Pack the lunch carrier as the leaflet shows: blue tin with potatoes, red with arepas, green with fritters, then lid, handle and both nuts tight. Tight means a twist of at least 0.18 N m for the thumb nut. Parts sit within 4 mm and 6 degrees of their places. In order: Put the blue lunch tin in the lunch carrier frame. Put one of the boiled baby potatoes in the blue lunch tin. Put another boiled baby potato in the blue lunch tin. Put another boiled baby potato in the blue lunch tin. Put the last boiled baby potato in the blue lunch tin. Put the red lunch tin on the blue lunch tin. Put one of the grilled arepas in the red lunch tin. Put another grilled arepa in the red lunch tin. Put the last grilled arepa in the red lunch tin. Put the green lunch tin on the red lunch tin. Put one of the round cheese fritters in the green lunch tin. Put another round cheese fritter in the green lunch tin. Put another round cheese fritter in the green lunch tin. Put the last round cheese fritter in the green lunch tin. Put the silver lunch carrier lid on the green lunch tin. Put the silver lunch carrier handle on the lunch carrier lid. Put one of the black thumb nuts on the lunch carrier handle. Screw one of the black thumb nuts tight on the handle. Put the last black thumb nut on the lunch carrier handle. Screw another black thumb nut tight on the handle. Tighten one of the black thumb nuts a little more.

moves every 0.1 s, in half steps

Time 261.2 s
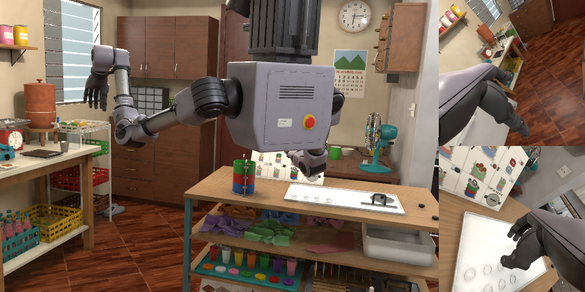C510 R613611729516598489577494564038t515517624i523570625m505570625r489540566l473538559e602591643 L389542638500600500546500411096t515512623i526395624m505394625r484394622l460398603e432558582

R609524490504506505500t500503500i500499500
R610524488504508505500t501507499i500494499m500495499r500500499
R607524489504508505500t500501500i500499500m500499500r500500501
R609524490504506505500t500504500m500499500
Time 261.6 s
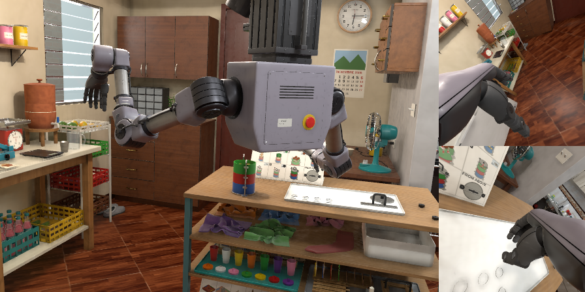C510 R636616726512599491580496560030t515523624i522567625m505568625r489540566l473538559e626589638 L389542638500600500546500411096t515512623i526395624m505394625r484394622l460398603e432558582

R609524490505506503500t500506499i500498500m500498500r500501500
R610524488505506503500t501515497i499493498m500493498r500500497l500500498
R607524489504506505500t500500501i500501500m500501500r500500499l500500501
R612524489504506505500t499496501m500503501r500500501l500500501
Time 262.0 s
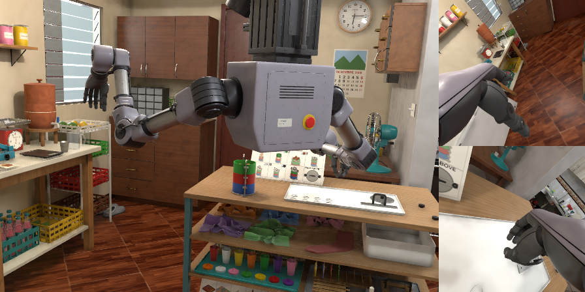C510 R659621724508599493583497556021t515530624i522565625m505566624r489540565l473538559e647579632 L389542638500600500546500411096t515512623i526395624m505394625r484394622l460398603e432558582

R609522490505506506500
R610524488505508506500r500500501
R610524488504508505500t500499500
R609524490505506503500
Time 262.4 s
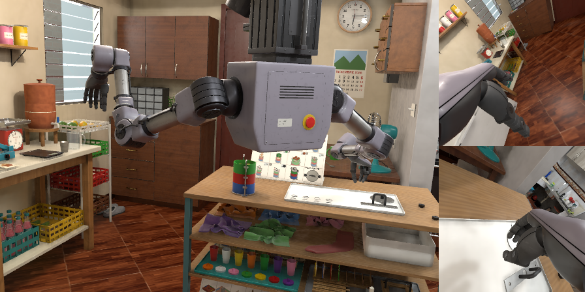C510 R682627721504600496586499551027t515526624i522568625m505568625r489540566l473538560e661567628 L389542638500600500546500411096t515512623i526395624m505394625r484394622l460398603e432558582

R607524489505506503500
R607524489505506503500
R604526489505506503500
R592528493505506503500
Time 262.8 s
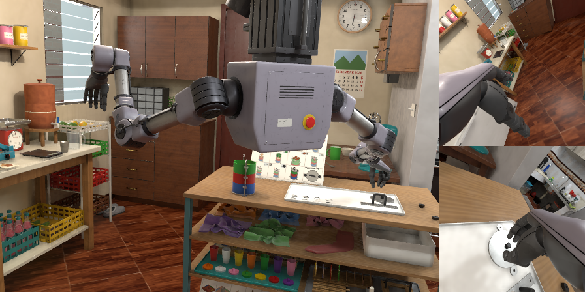C510 R704632719501600499588500548027t515526624i522568625m505568625r489540566l473538560e663563628 L389542638500600500547500411096t515512623i526395624m505394625r484394622l460398603e432558582

R562536494503504502500
R526538498
R504528498
hold
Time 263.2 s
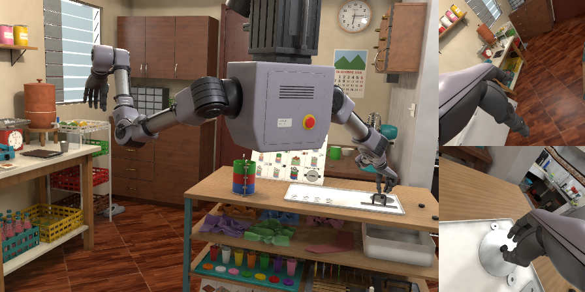C510 R709638718500600500588500547027t515526624i522568625m505568625r489540566l473538560e657568632 L389542638500600500547500411096t515512623i526395624m505394625r484394622l460398603e432558582

R500502500
hold
hold
hold
hold
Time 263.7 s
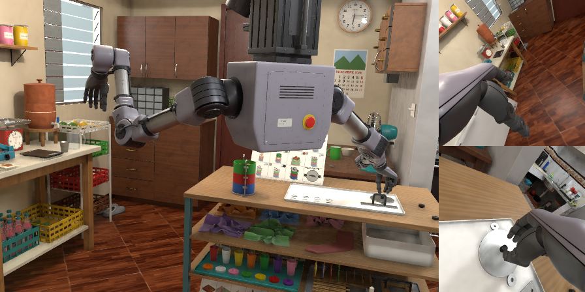C510 R709638718500600500588500547027t515526624i522568625m505568625r489540566l473538560e657568632 L389542638500600500547500411096t515512623i526395624m505394625r484394622l460398603e432558582

R497500501
R496500499
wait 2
R500500500
hold
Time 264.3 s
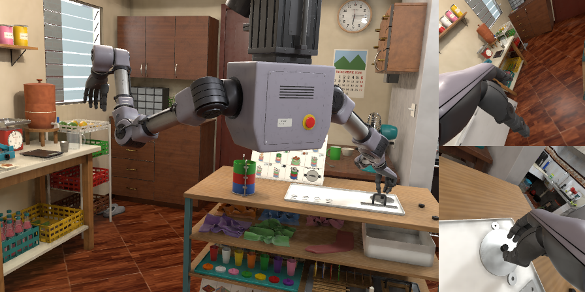C510 R709638718500600500588500547027t515526624i522568625m505568625r489540566l473538560e657568632 L389542638500600500547500411096t515512623i526395624m505394625r484394622l460398603e432558582

R500508500
R502522501
R500530500
R500528500
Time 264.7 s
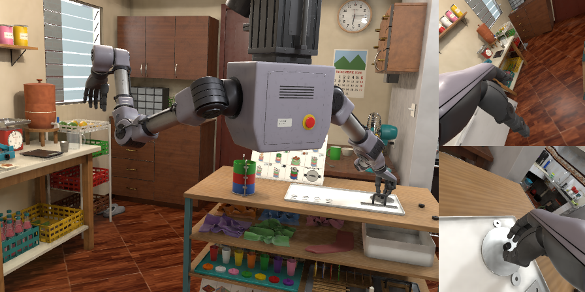C510 R709642718500600500588500547027t515526624i522568625m505568625r489540566l473538560e654571634 L389542638500600500547500411096t515512623i526395624m505394625r484394622l460398603e432558582

R500520500
hold
hold
hold
Rt500503500i500497500m500497500
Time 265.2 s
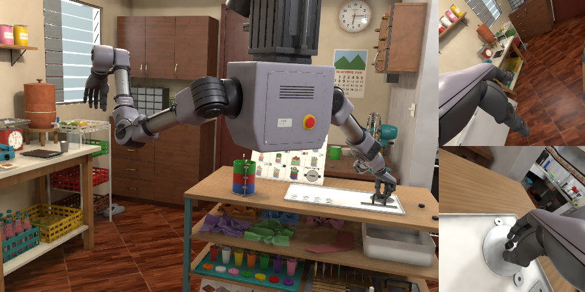C510 R709644718500600500588500547027t515526624i522568625m505568625r489540566l473538560e652572635 L389542638500600500546500411096t515512623i526395624m505394625r484394622l460398603e432558582

Rt500505500i500496500m500495500
Ri500496500m500495500
Rt500504500i500495500m500495500
Rt500503500i500496500m500495500
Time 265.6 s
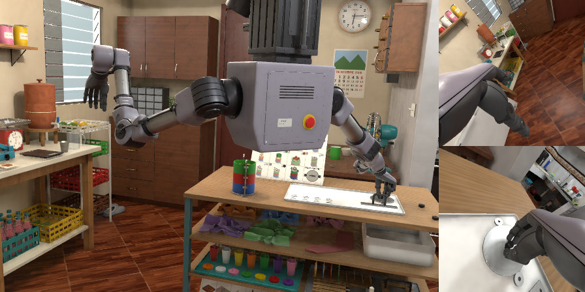C510 R709644718500600500588500547016t515531624i522562625m505562625r489540566l473538560e652572635 L389542638500600500547500411096t515512623i526395624m505394625r484394622l460398603e432558582

Rt500503500i500495500m500495500
Rt500504500i500495500m500495500
Rt500504500i500495500m500495500
Rt501504499i500497499m500497499
R500502500t502517494i499492497m500492496r500500498l500500498
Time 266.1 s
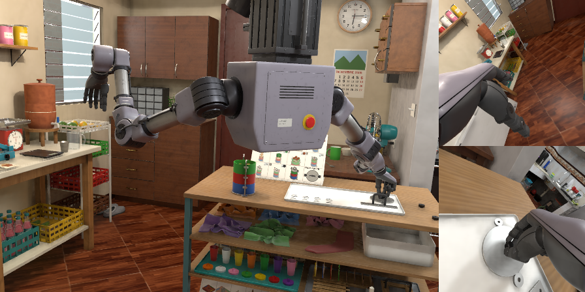C510 R709644718500600500588500547009t515533625i521558626m505557626r489540566l473538560e652572635 L389542638500600500547500411096t515512623i526395624m505394625r484394622l460398603e432558582

Rt504529487i499486494m500487492r500500497
Rt504532485i499484493m500486492r500500497l500500497
R500486500t504531485i499483493m500485492r500500497
R496458499r500500497l500500498
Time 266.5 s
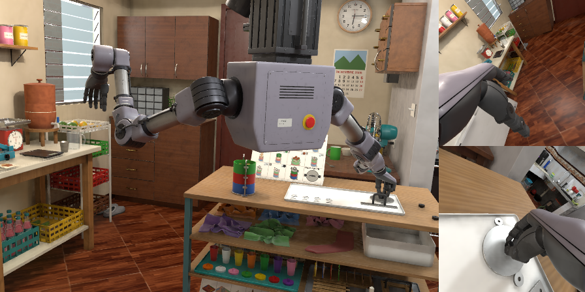C510 R709644718500600500588500547006t515536624i521558625m505556625r489540563l473538557e652572635 L389542638500600500547500411096t515512623i526395624m505394625r484394622l460398603e432558582

R476440503500498500500i499482492r500500497l500500498
R441440505500496500500r500500497l500500498
R407454504499496502500
R394464502499494502500r500501497l500501498
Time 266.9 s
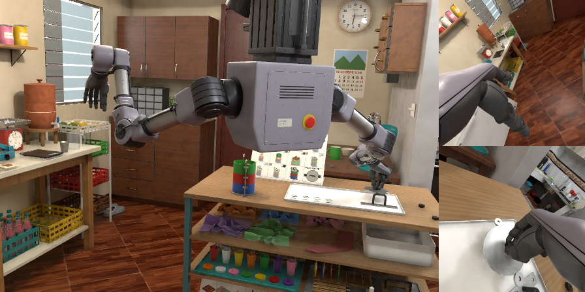C510 R698632719501600500588499548005t515536623i521559625m505556625r489540559l473538554e664563627 L389542638500600500546500411096t515512623i526395624m505394625r484394622l460398603e432558582

R388468504499494502500
R387470505499494502500
R389470506499494502500t503529486r500501499l500501498
R389470506499494502500
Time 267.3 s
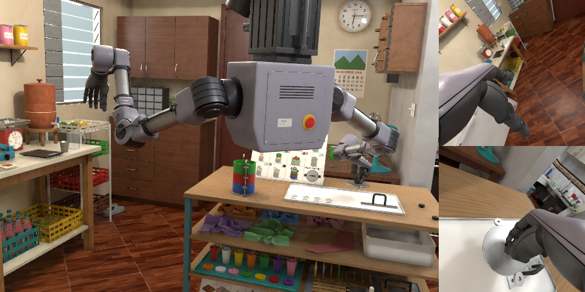C510 R675626720501600500585499552005t515536623i521559625m505556625r488541557l473539552e665563625 L389542638500600500547500411096t515512623i526395624m505394625r484394622l460398603e432558582

R390470505499494502500
R387470505501494503500
R389470506499494502500
R389470506500494500500
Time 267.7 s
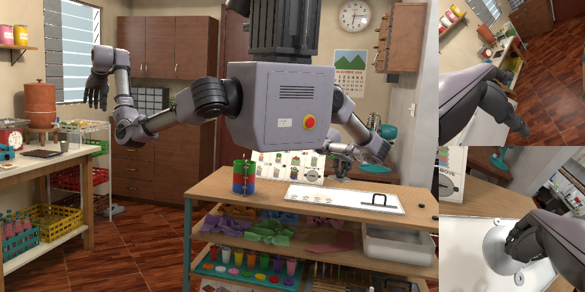C510 R652620721500600500583500555005t515537623i521559625m505556625r488542556l472539551e656574627 L389542638500600500547500411096t515512623i526395624m505394625r484394622l460398603e432558582

R391472507500494500500
R390472505500494500500
R389472506500494500500
R392472506500494500500
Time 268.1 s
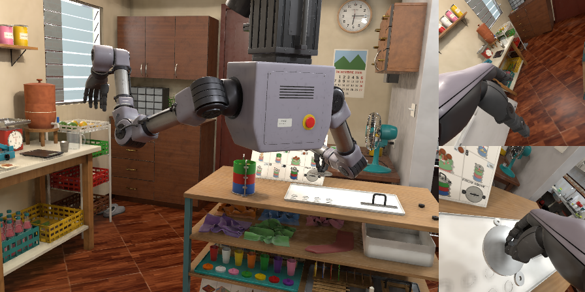C510 R629614722500600501581499559005t515537623i521559625m505556625r488542556l472539551e635588632 L389542638500600500547500411096t515512623i526395624m505394625r484394622l460398603e432558582

R393472504499494502500
R392472506499494502500
R395472505500494500500
R392472506500494500500
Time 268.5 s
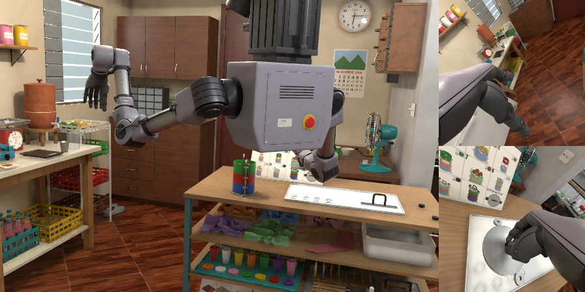C510 R607608723500600500578500562005t515537623i521559625m505556625r488542556l472539551e610595637 L389542638500600500547500411096t515512623i526395624m505394625r484394622l460398603e432558582

R390472505500494500500
R392472506500494500500
R390472505500494500500
R392472506500494500500
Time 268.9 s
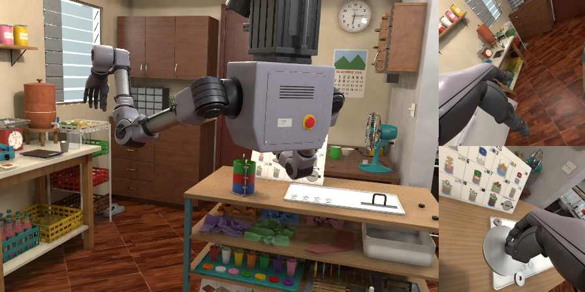C510 R583602725500600500575500566005t515537623i521559625m505556625r488542556l472539551e585593640 L389542638500600500547500411096t515512623i526395624m505394625r484394622l460398603e432558582

R393472504500494500500
R390470505500494500500
R390472505500494500500
R390472505500494500500
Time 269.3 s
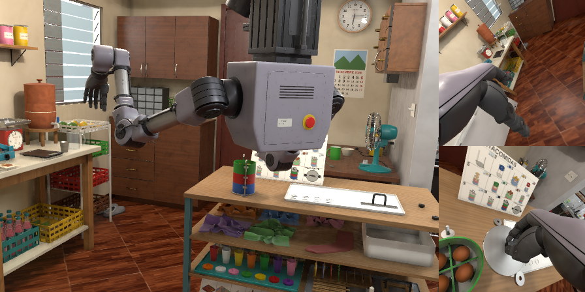C510 R561597726500600500573500569005t515537623i521559625m505556625r488542556l472539551e565587640 L389542638500600500547500411096t515512623i526395624m505394625r484394622l460398603e432558582

R393474504499494502500
R397476505499494502500
R420494503
R457518502502498501500
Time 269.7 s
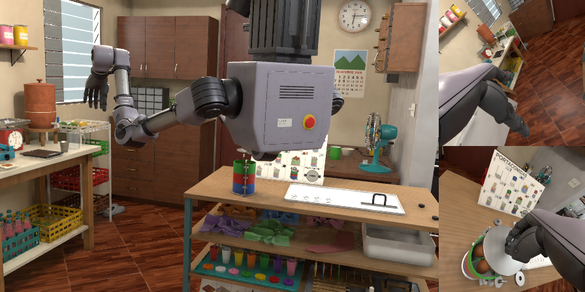C510 R540592727500600500570500571005t515537623i521559625m505556625r488542556l472539551e552578641 L389542638500600500547500411096t515512623i526395624m505394625r484394622l460398603e432558582

R483528500
R497516501
hold
hold
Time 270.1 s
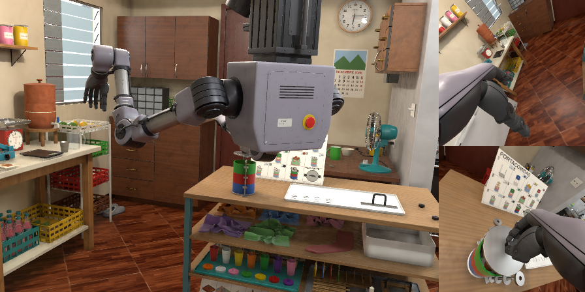C510 R538596727500600500570500572005t515537623i521559625m505556625r488542556l472539551e551578640 L389542638500600500546500411096t515512623i526395624m505394625r484394622l460398603e432558582

Rt504529487i498481492r500501499l500501500
hold
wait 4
R500502500501500496500
R500504500503502492500
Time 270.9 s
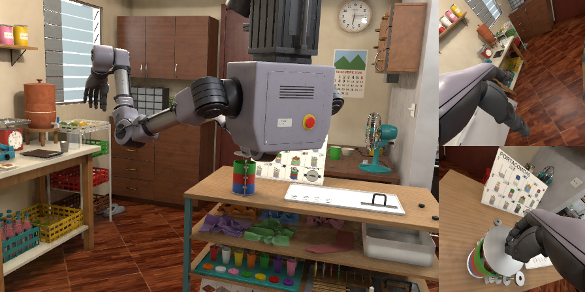C510 R538596727501600500570499572005t515536623i521559625m505556625r488543555l472540551e551578640 L389542638500600500547500411096t515512623i526395624m505394625r484394622l460398603e432558582

R498504499503504492500
R498502499503502495500
hold
R501500498501500498500
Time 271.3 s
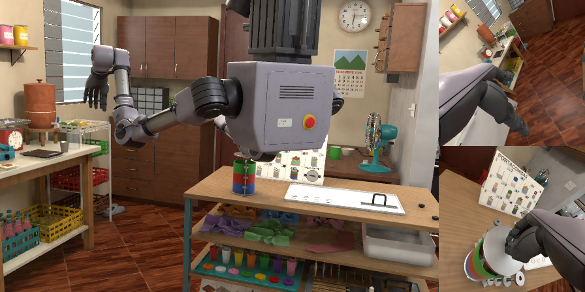C510 R538597727505600502571495571005t515536623i521559625m505556625r488543555l472540551e550578639 L389542638500600500547500411096t515512623i526395624m505394625r484394622l460398603e432558582

hold
R500500500
hold
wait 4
R500502500
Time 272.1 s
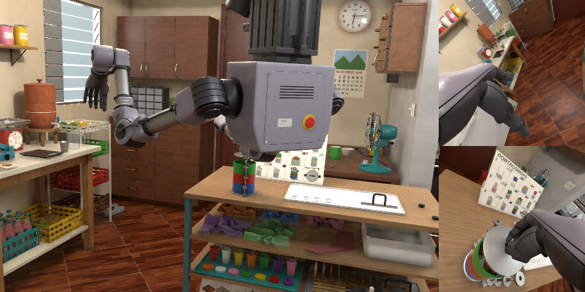C510 R538597727505600502571495570005t515536623i521559625m505556625r488543555l472540551e550579639 L389542638500600500547500411096t515512623i526395624m505394625r484394622l460398603e432558582

R498504499
R498508499
R500510500
R500512500
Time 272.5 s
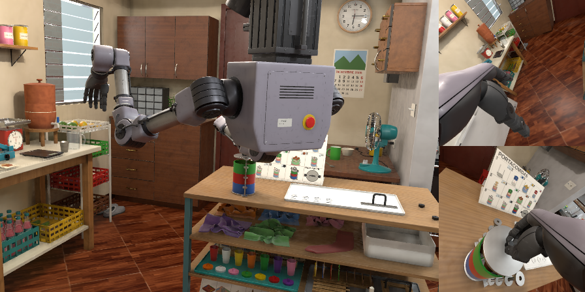C510 R538599727505600502571495570005t515536623i521559625m505556625r488543555l472540551e550579638 L389542638500600500547500411096t515512623i526395624m505394625r484394622l460398603e432558582

R500510500
hold
hold
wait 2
Rt505529487i498480491
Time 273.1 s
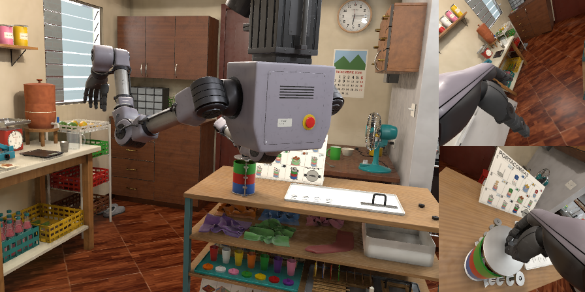C510 R538600727505600502571495570005t515536623i521559625m505556625r488543555l472540551e551580638 L389542638500600500547500411096t515512623i526395624m505394625r484394622l460398603e432558582

hold
R502498501
hold
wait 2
R499512502
